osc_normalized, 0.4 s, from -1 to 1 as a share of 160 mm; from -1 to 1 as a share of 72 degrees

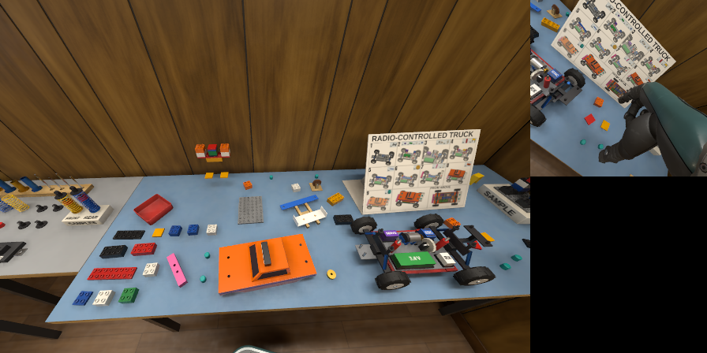R 480 -629 1070, 0 0 -100, 91 40 0, 59, tips 15 -2 125, 18 98 126, 5 46 94, -10 40 66, -21 39 59. Base. Camera 134 11 1392, 72 16 -67, 21 -98 -1

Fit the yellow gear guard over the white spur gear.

[0.000, 0.000, 0.000, 0.000, 0.000, 0.000, -0.47, 0.000, -0.012, -0.004, -0.003, 0.007, -0.005, 0.000, 0.004, -0.040, 0.000, 0.000, 0.000, 0.000, 0.000, 0.000, 0.000, 0.000, 0.000]
